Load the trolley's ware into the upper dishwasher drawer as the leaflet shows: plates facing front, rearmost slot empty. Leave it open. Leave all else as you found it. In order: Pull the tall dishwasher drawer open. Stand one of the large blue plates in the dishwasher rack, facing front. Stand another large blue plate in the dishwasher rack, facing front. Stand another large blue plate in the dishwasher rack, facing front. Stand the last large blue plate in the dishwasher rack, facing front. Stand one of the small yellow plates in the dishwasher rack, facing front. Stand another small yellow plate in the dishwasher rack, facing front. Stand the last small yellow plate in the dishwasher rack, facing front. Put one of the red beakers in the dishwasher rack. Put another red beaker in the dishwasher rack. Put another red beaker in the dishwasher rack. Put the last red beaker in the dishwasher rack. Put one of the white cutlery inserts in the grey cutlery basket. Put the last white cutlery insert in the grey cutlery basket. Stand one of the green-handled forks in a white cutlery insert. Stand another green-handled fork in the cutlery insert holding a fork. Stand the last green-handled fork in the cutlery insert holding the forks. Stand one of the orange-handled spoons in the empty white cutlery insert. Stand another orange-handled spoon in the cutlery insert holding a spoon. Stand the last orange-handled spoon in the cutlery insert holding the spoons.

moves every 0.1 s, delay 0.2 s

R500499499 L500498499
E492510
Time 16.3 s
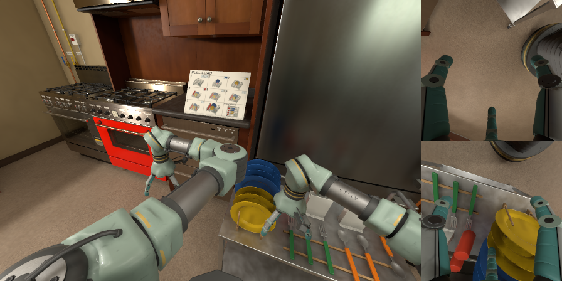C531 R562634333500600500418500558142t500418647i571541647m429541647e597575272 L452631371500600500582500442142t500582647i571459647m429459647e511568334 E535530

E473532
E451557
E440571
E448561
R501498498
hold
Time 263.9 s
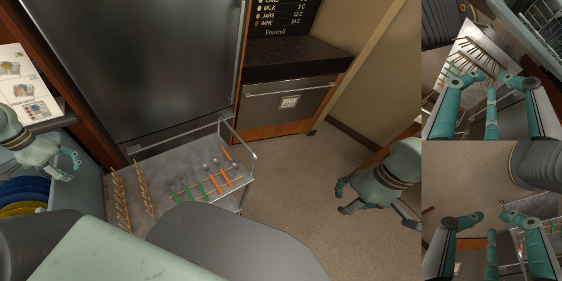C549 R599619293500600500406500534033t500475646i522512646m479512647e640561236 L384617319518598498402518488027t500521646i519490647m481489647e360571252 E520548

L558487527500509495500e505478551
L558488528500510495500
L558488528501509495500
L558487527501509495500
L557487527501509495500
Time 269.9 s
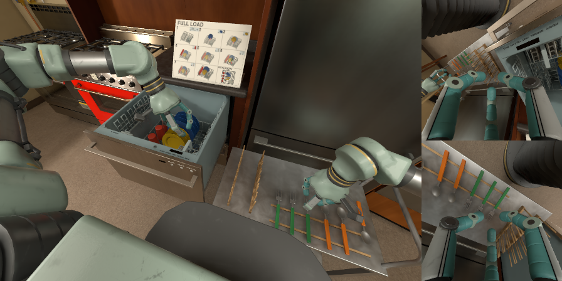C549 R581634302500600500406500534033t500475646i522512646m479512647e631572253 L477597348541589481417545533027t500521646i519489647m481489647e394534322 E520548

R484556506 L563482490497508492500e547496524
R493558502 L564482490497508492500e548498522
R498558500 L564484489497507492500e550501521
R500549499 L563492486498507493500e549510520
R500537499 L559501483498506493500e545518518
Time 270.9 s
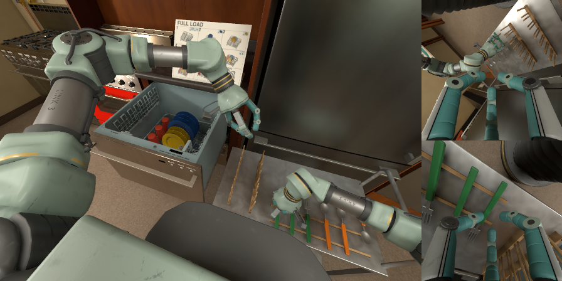C549 R569673307500600500406500534033t500475646i522512646m479512647e618597258 L530590338552577463437564544027t500521646i519489647m481489647e432536340 E520548

hold
hold
hold
hold
R500508498
R501517498499501499500
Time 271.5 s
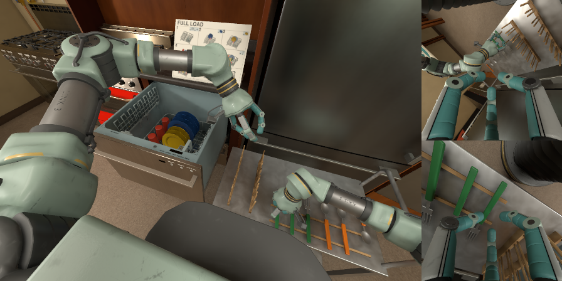C549 R569673307500600500406500534033t500475646i522512646m479512647e618597258 L532591337553577463437564544027t500521646i519489647m481489647e433537340 E520548

R501523497
R501520498e491508498
R501516498
R501512499
R500509498
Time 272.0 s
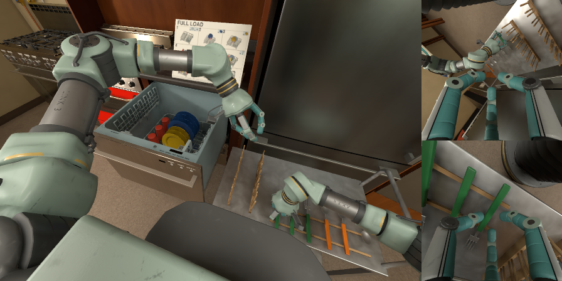C549 R570680306500600499406501535033t500475646i522512646m479512647e616600257 L532591337553577463437564544027t500521646i519489647m481489647e433537340 E520548

hold
hold
Rt500504500i497498500m504498500
Rt500505500i496498500m505497500
Ri496498500m505497500
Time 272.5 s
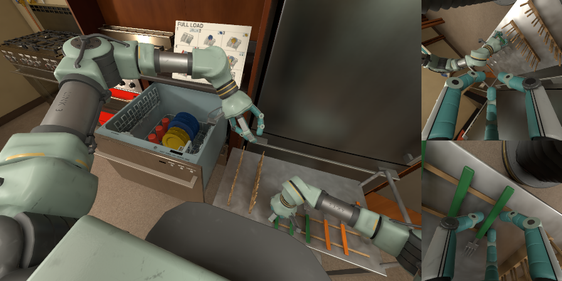C549 R570685306501600499406501535033t500475646i522512646m479512647e614603257 L532592337553577463437564544027t500521646i519489647m481489647e433538340 E520548

Rt500505500i496498500m505497499
Rt500505500i496498500m505497499
Rt500505500i496498500m505497500
Rt500499500i496497500m500500499
Ri495497500m499500500
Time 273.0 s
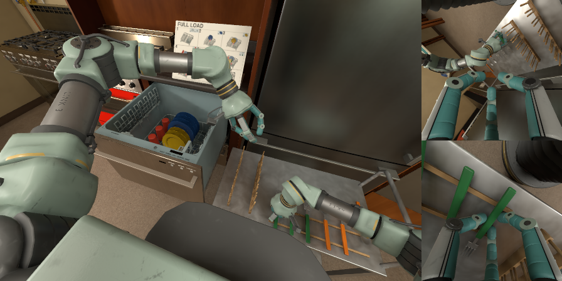C549 R570685306501600499406501535021t500481647i517510647m485509647e614603257 L532592337553577463437564544027t500521646i519489647m481489647e433538340 E520548

Ri495496499
Ri495496499
Ri495496500
Rt500504498i497497498m504498498
Rt500509496i493495495m509495495
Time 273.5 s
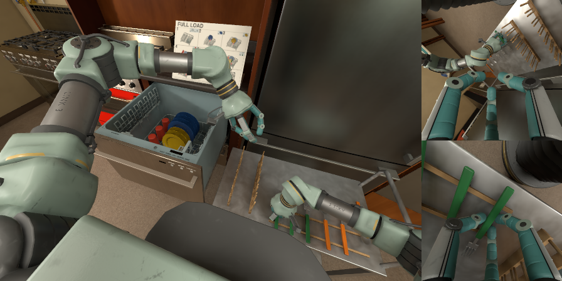C549 R570685306501600499406501535018t500480647i512507647m485509647e614603257 L532592337553577463437564544027t500521646i519489647m481489647e433538340 E520548

Rt500513495i489493492m514492493
R500497500t500512495i489492492m511493494
R499489500501499500500t500512495i491491494m506494497
R499478500502498500500i494491495m503494498
R497463501505494501500i494490495
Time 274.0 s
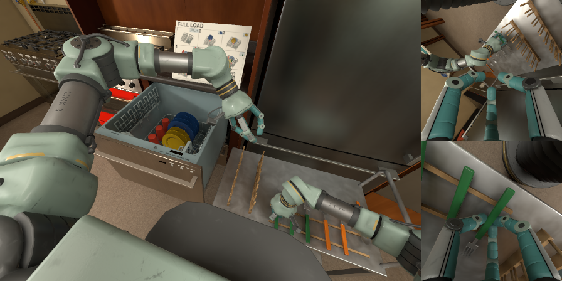C549 R570685306501600499406501535009t500482646i506507645m492507644e614603257 L532592337553577463437564544027t500521646i519489647m481489647e433538340 E520548

R496451502508490502500t500511495m503493497
R495443503511486502500
R494441503512484502500i495489495
R493446504513483502500
R492453505513483503500e515477494
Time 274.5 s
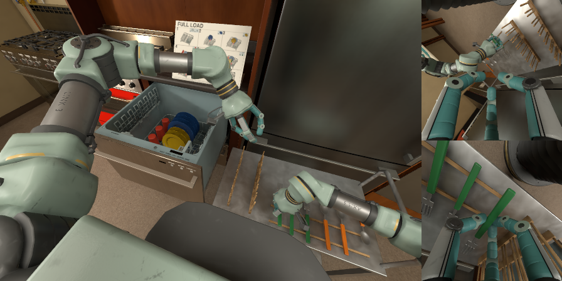C549 R569669307498600508403496524009t500481646i506506645m492506644e620595255 L532592337553577463437564544027t500521646i519489647m481489647e433538340 E520548

R492461505513483503500i496489495m502493497
R491467506513483503500
R490472506514483502500
R490475506514483502500t500513494i497489496m501494498
R490477507514482502500
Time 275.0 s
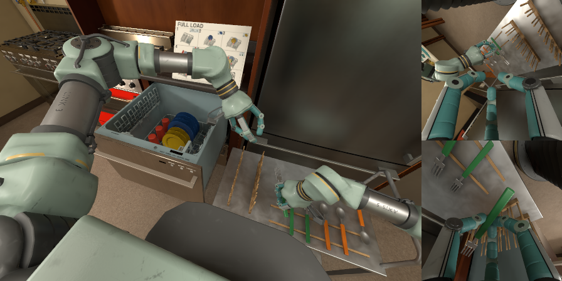C549 R565649310490596527401491497009t500481647i507505644m492505644e627586252 L532592337553577463437564544027t500521646i519489647m481489647e433538340 E520548

R491479507514482503500
R490480507514482503500
R491481506514483503500
R490480507514483503500m500494499
R490481507514483503500e506493491
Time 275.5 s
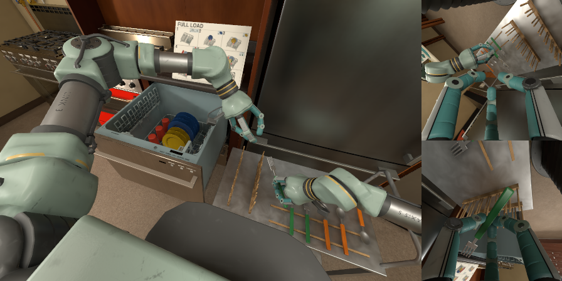C549 R561639314477588542406491468009t500480647i507505645m492505644e630583247 L532592337553577463437564544027t500521646i519489647m481489647e433538340 E520548

R490480508514482503500e506492492
R490480507514482502500
R491480507514482502500t500514493i497490496m499493498
R490480507514483502500
R491481507513484503500
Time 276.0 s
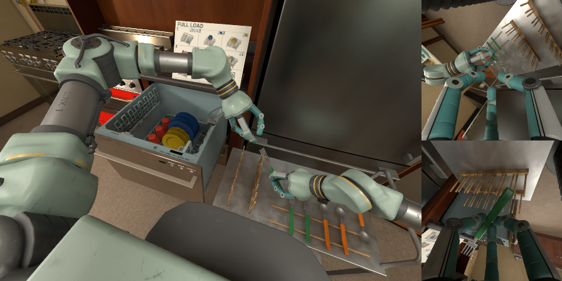C549 R556630318461576551419497442009t500480647i507505645m491505644e633581243 L532592337553577463437564544027t500521646i519489647m481489647e433538340 E520548

R492484506511486503500
R495489504508491502500
R497494502504495501500
hold
hold
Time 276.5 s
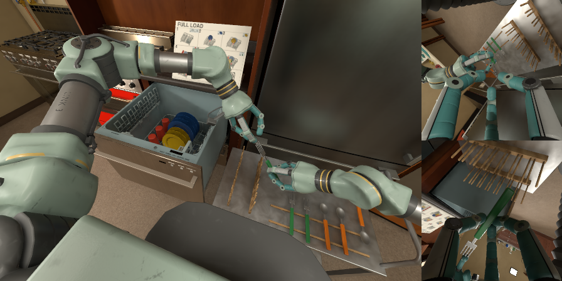C549 R552622321446565554434507425009t500480647i507505645m491505644e634579241 L532592337553577463437564544027t500521646i519489647m481489647e433538340 E520548

hold
R498499498502499500500 L503504496
R497500497503498500500 L507510493
L510514491
L510513492
